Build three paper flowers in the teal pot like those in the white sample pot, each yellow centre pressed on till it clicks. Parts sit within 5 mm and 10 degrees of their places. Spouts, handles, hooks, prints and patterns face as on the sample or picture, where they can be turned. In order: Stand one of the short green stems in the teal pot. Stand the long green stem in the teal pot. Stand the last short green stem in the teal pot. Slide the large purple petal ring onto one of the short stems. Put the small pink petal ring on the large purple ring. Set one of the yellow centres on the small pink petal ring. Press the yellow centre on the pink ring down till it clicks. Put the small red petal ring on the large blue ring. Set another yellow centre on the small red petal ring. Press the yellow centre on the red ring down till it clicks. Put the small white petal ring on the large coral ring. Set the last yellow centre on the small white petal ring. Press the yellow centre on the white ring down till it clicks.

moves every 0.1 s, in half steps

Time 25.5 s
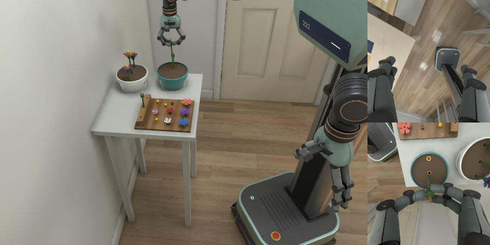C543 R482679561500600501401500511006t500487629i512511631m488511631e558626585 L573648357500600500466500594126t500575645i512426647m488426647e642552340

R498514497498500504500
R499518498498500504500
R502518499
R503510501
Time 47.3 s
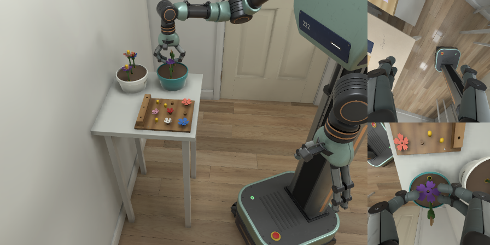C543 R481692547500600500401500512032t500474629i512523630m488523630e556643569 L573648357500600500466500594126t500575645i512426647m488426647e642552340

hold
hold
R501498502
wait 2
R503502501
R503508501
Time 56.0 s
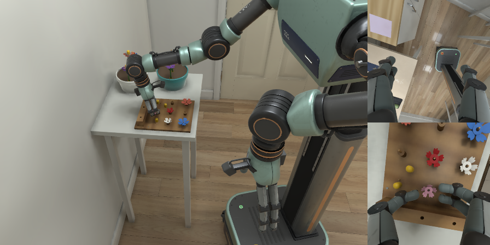C543 R464725505526597501514497401034t500474630i512525631m488525630e526647510 L535648346500600500481500598126t500575645i512426647m488426647e601552319

R501526502t500506500i500496500m500496500
R501514502t500507500i500495500m500495500
Ri500495500m500495500
R503500501i500495500m500495500
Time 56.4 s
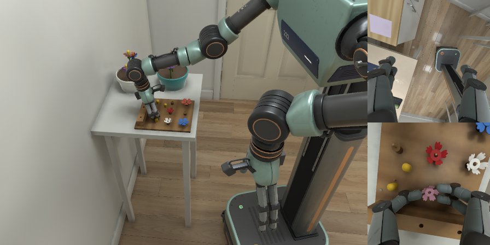C543 R464729505526597501514497401024t500480630i512521631m488521630e524646509 L535648346500600500481500598126t500575645i512426647m488426647e601552319

Ri500495500m500495500
Rt500501500
Rt500499500i500499500m500500501
Rt500500499i500499499m500499500
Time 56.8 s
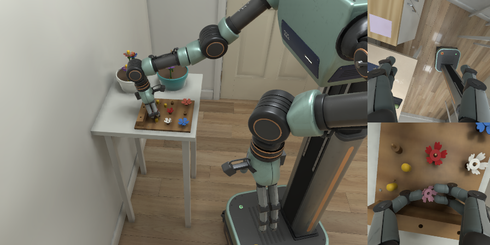C543 R464729505526597501514497401019t500481630i512517631m488517630e524646509 L535648346500600500481500598126t500575645i512426647m488426647e601552319

hold
Ri500499500
Ri500499500
R502498503500502500500
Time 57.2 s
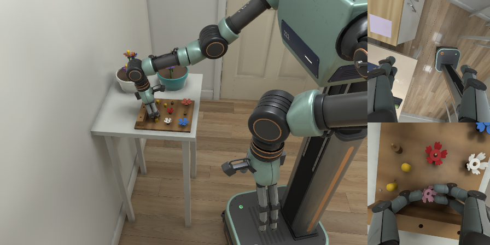C543 R464729505526597501514497401018t500481629i512516630m488517630e524646509 L535648346500600500481500598126t500575645i512426647m488426647e601552319

R500498504500510504500t500501500m500499500
R499498506502518511500
R497498507501520516500i500499500
R494496506498518523500
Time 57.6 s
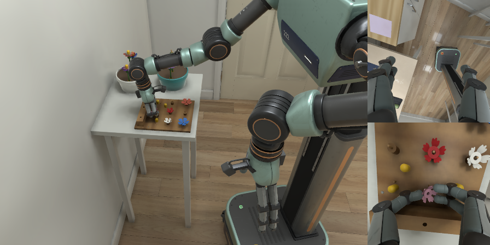C543 R463729505519598499504499400018t500481629i512516630m488517630e529650511 L535648346500600500481500598126t500575645i512426647m488426647e601552319

R494498506495512527500m500499500
R497498507493504526500
R498498504496500519500
R499498503497500511500
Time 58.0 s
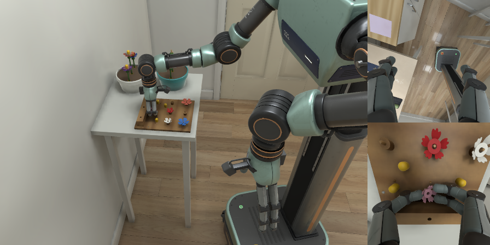C543 R462729506502600495500495400017t500481629i512515630m488516630e539657515 L536648346500600500481500598126t500575645i512426647m488426647e601552319

R499498503499500506500t500501500i500499500
hold
hold
R502498503t500499500i500501500m500501500
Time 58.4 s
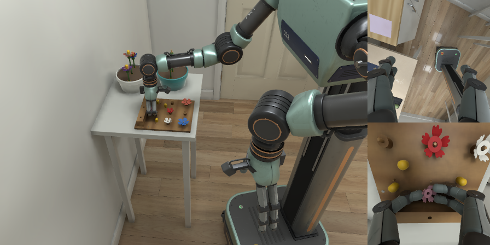C543 R461729506500600495500495400017t500482629i512515630m488516630e540657516 L535648346500600500481500598126t500575645i512426647m488426647e601552319

R503498505t500497500i500503500m500502500
Rt500496500i500505500m500504500
Rt500494500i500508500m500507500
Rt500494500i500509500m500508500
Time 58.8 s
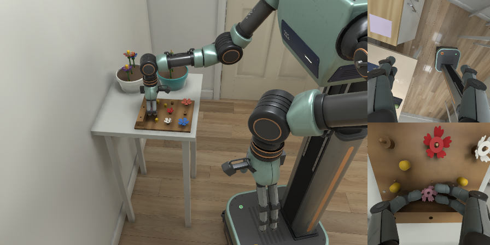C543 R461729507500600495500495400025t500478629i512519630m488520631e540657516 L535648346500600500481500598126t500575645i512426647m488426647e601552319

Rt500495500
hold
hold
hold
hold
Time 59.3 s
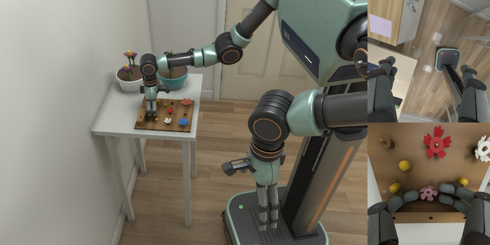C543 R461729507500600495500495400036t500473629i512526630m488526631e540657516 L535648346500600500481500598126t500575645i512426647m488426647e601552319

R501500502500498500500t500501500i500499500m500499500
R499502503500496500500t500506500i500496500m500496500
R499504503t500507500i500490500m500495500
R501504502t500505500i500495500m500495500
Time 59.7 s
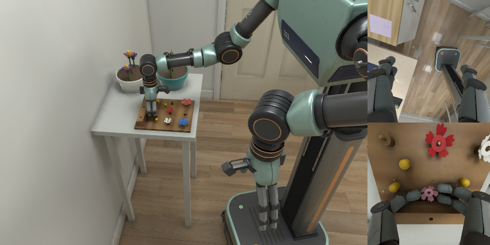C543 R461730507500600495501495400026t500478629i512521630m488522631e539657516 L535648346500600500481500598126t500575645i512426647m488426647e601552319

R501502502i500495500m500495500
Ri500497500m500495500
Rt500501501m500495500
Rt500498500i500500499m500500499
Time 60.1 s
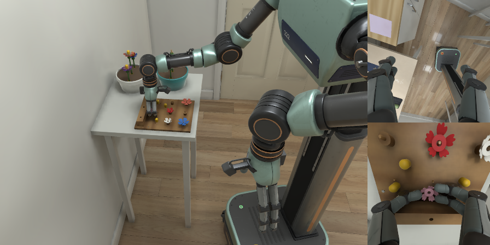C543 R461730507500600495501495400021t500479629i512518630m488518631e539657516 L536648346500600500481500598126t500575645i512426647m488426647e601552319

Ri500501500
hold
Rt500501500i500498500m500498500
hold
Rt500501501
